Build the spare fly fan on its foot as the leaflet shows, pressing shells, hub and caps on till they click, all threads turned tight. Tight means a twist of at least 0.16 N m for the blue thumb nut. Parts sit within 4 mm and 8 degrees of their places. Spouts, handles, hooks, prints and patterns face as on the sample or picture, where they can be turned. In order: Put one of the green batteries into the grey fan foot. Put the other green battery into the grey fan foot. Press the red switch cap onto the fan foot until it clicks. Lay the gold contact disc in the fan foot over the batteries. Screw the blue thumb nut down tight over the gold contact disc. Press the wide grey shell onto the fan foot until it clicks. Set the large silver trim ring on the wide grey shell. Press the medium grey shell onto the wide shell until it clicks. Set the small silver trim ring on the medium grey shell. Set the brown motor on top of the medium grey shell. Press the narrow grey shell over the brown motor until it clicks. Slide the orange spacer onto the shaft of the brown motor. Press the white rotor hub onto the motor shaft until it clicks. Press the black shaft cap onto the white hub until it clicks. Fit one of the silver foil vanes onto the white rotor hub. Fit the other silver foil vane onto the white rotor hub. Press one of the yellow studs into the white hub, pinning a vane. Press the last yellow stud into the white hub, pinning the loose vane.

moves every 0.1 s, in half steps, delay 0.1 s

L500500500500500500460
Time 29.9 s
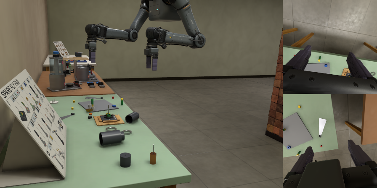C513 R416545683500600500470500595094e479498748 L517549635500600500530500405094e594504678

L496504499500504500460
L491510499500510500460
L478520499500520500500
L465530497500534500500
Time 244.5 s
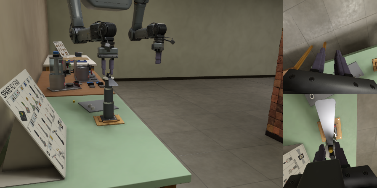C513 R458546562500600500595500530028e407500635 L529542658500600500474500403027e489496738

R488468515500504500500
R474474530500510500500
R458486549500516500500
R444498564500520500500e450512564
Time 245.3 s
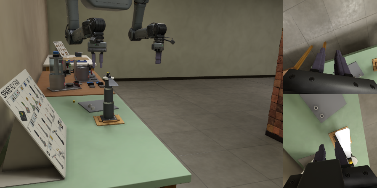C513 R439542585500600500600500504028e390502660 L529542658500600500474500403027e489496738

R435524576500526500500
R440536570500526500500
R443548567500526500500
R447560561500524500500
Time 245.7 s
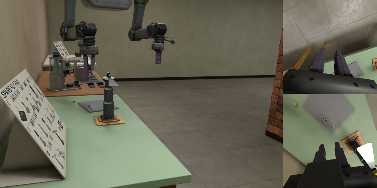C513 R425549601500600500599500484028e376497678 L529542658500600501474500403027e489496738

R450570558501524502500
R450574558501526502500
R450572558500526500500
R452572557499526498500
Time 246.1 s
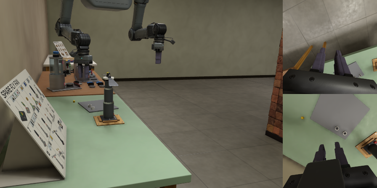C513 R414565614499600500594501465028e366489688 L529542658500600500474500403027e489496738

R452572557500526500500e496470548
R452572557500526500500e507474544
R453574559500526500500e512476540
R450574558500526500500
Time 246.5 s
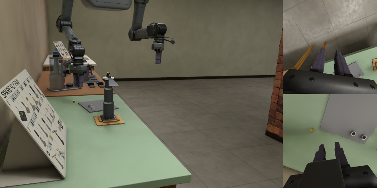C513 R403582627500600500585500447028e367483698 L529542658500600500474500403027e489496738

R455566552500524500500
R461558545500520500500
R470546536500516500500
R479530524500510500500
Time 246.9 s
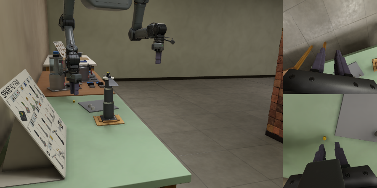C513 R395595637500600500575500434028e371481702 L529542658500600501474500403027e489496738

R490514514500506500500
R495504504
hold
hold
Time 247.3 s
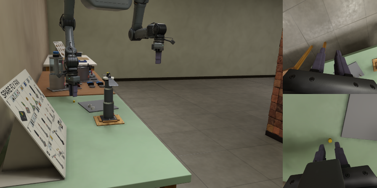C513 R393597639500600500573500432028e371481702 L529542658500600500474500403027e489496738

hold
R502506499
R502516499e507508495
R502526499e509512488
R502534499e507514483
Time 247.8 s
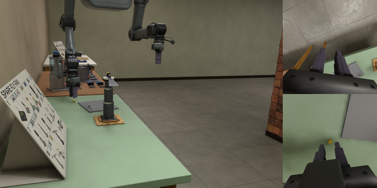C513 R393600639500600500574500432028e372483701 L529542658500600500474500403027e489496738

R499534498e506514481
R499528498e504512486
R500518500e503508490
R500510500e501504496
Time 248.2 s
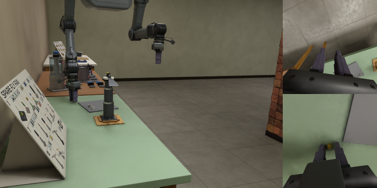C513 R393606638500600500574500432028e373486697 L529542658500600500474500403027e489496738

R500504500e500502500
hold
hold
hold
R500500500500500500472
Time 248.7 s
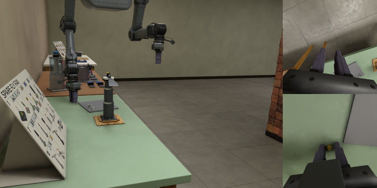C513 R393607638500600500574500432028e373486697 L529542658500600500474500403027e489496738

hold
hold
hold
hold
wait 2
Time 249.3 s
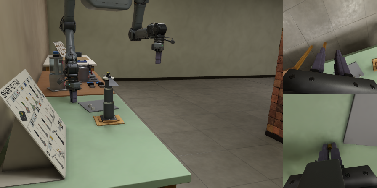C513 R393607638500600500574500432011e373486697 L529542658500600500474500403027e489496738

R500494500
R500486500
R503474497500498500500
R507462491500494500500
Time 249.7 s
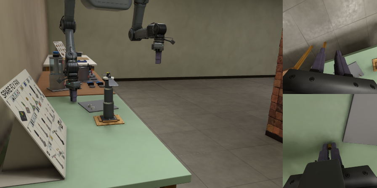C513 R394603638500600500574500433011e372485699 L529542658500600500474500403027e489496738

R516448480500490500500e491488510
R526438465500488500500e491492503
R537434455500482500500e487502492
R543430447500478500500e483510481
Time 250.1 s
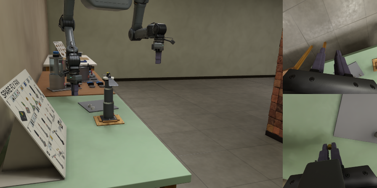C513 R399590631500600500580500441011e370483699 L529542658500600500474500403027e489496738

R545428442500478500500e484516472
R545430442500478500500e490520465
R545430442500476500500e497522461
R545428442500476500500e505526460
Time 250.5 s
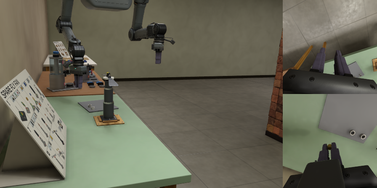C513 R409574618500600500590500456011e367487692 L529542658500600500474500403027e489496738

R545428442500478500500
R546430444500478500500
R546430444500476500500
R545430442502476499500
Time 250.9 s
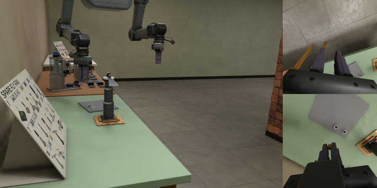C513 R419559606500600499596500472011e372494683 L529542658500600500474500403027e489496738

R548434439502478499500
R550440438500478500500e547530433
R553452433498476501500e545526423
R555466428500476500500e556522419
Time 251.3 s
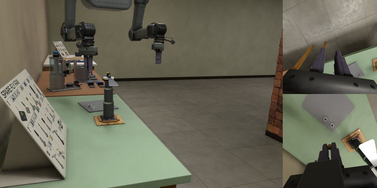C513 R430545592500600499599500490011e383500669 L529542658500600500474500403027e489496738

R562478423500478500500e561518415
R563486421500478500500e561510413
R563490421500478500500
R563492419500478500500
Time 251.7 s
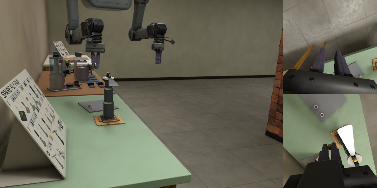C513 R444542574500600500600500507011e397503650 L529542658500600500474500403027e489496738

R563496419500476500500
R562496421499478498500
R556498430497480499500
R547500441497482499500
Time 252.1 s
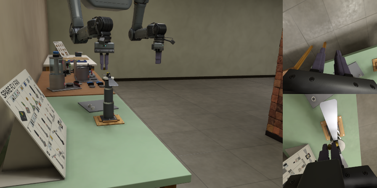C513 R457541557500600500597500524011e408499632 L529542658500600500474500403027e489496738

R532500459500488500500
R519500476500494500500
R507500491
R501500497
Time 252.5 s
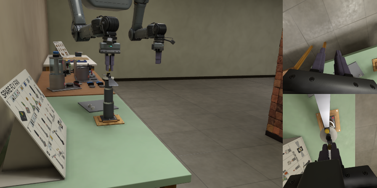C513 R462541551500600500595500530011e412497625 L529542658500600500474500403027e489496738

hold
hold
R498502501
R498506501
R500510500
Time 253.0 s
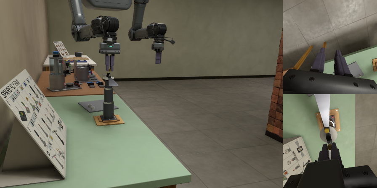C513 R462541551500600500595500530011e412497625 L529542658500600500474500403027e489496738

R500514500
R499516498
R500516500
R500518500
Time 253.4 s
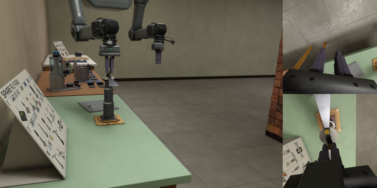C513 R462545551500600500595500530011e411497625 L529542658500600500474500403027e489496738

R499520503
R497520503502498499500
R496520506
R495528510503500501500
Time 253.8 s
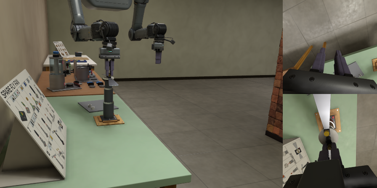C513 R462547550500600500595500531011e411497625 L529542658500600500474500403027e489496738

R493534515
R491540516503500503500
R491542518
hold
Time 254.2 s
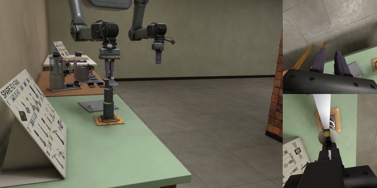C513 R462548550500600500595500530011e411497625 L529542657500600500474500403027e489496738

R490538520
hold
hold
R494522513503500501500
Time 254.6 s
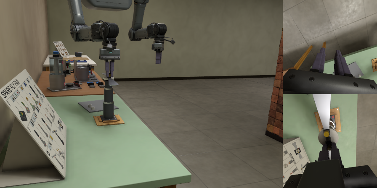C513 R462548550500600500595500530011e410497625 L529542657500600500474500403027e489496738

R498508507
R499500503500500500500
R500494500
hold
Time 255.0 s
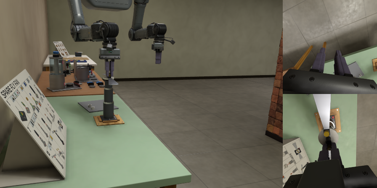C513 R462547551500600500595500530011e411497625 L529542658500600500474500403027e489496738

hold
R500498500
hold
hold
R500504500
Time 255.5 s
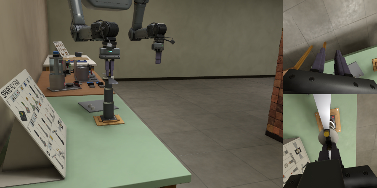C513 R462547550500600500595500530011e411497625 L529542658500600500474500403027e489496738

R500506500500502500500
R500504500
hold
hold
R500502500500500500514
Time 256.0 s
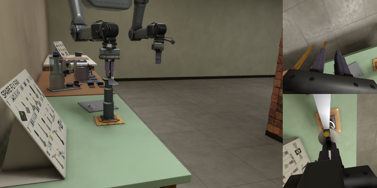C513 R462548550500600500596500529011e411497624 L529542658500600500474500403027e489496738

hold
hold
hold
hold
hold
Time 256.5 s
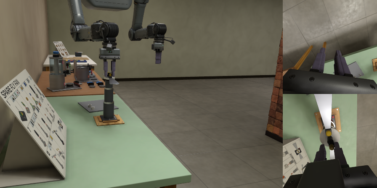C513 R462548550500600500596500529025e411497624 L529542658500600500474500403027e489496738

R501498502
R500494500
R500486500
R500474500
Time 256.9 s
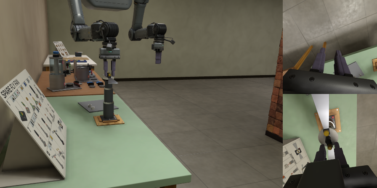C513 R462547550500600500596500529025e411497625 L529542658500600500474500403027e489496738

R499464498
R495456493
R488450485
R479448476
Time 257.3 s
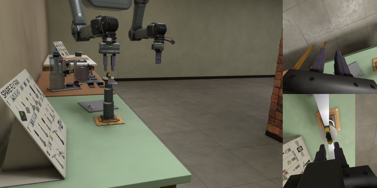C513 R461538550500600500596500529025e413496624 L529542658500600500474500403027e489496738

R469450466
R461450456e500488468
R461454454
R465460459
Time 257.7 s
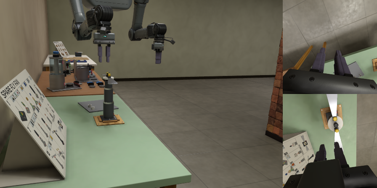C513 R454527541500600500596500529025e414494618 L529542658500600500474500403027e489496738

R473470471
R483480483
R492490490
hold
